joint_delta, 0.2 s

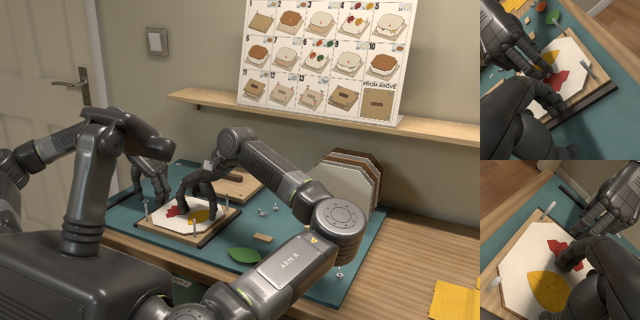R joints 124 23 -77 91 113 -72 -21, 523 42 48, 0 0 -100, -3 100 0, 63, tips 15 8 124, 24 85 126, 6 86 126, -9 40 66, -21 39 59. L joints 125 56 -79 98 125 -82 -43, 525 196 45, 0 -1 -100, 0 100 -1, 46, tips 15 -16 124, 23 -76 126, 6 -77 125, -10 -40 66, -21 -39 59. Torso joints 55. Base. Camera -238 -512 578, 80 46 -39, 49 -87 -1

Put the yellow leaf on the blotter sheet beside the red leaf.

R501499501498501498500499t500500500i500501500m500499499r500500500l500500500 L520496495487512488501478t500489500i500513500m500512500r500500500l500500500 B500500500
